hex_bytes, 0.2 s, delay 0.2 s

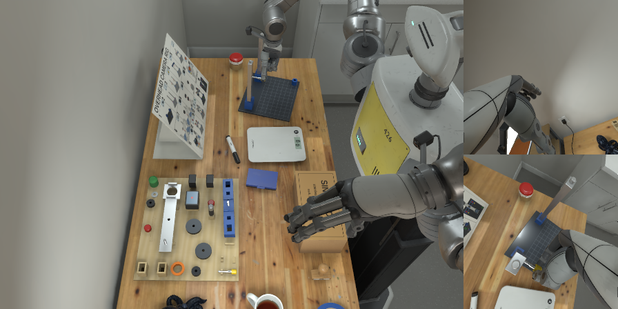R 122 1047 1137, -17 82 -55, 25 58 78, 2, tips 16 37 134, 17 62 136, 7 49 68, -11 47 60. L 145 570 280, -48 87 -11, 86 49 15, 104, tips 9 10 133, 25 -112 135, 6 -113 135, -11 -113 131. Base. Camera 1229, 0 81 59, 100 0 0

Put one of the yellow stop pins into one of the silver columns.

83A7FE801800800800FFF800800800800800800800800800800800800800800800800800800000800800800800800800800800800800800800800800800
